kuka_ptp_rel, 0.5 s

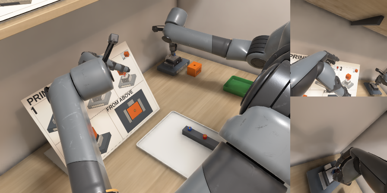R joints 30 20 -10 71 -10 -82 68, 666 -374 97, 0 1 -100, 55 -84 0, 20, tips 17 28 124, 25 65 124, 6 65 124, -13 41 61. L joints 12 51 -9 114 -112 44 -126, 558 107 307, 16 -81 -56, -99 -16 -5, 96, tips 17 13 122, 29 -106 123, 6 -107 125, -18 -107 121. Torso joints 721. Base. Camera 56 504 684, 53 -57 -63, -77 -63 -7

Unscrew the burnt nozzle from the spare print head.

R: PTP_REL {A1 0.20, A2 0.23, A3 0.11, A4 -0.60, A5 0.21, A6 0.44, A7 -0.15}
R: GRIP(21.0)
R: SET_ring({ring_x 0.2, ring_y -0.6, ring_z 3.3})
L: PTP_REL {A1 0.02, A2 -0.02, A3 -0.02, A4 -0.13, A5 0.10, A6 -0.03, A7 -0.13}
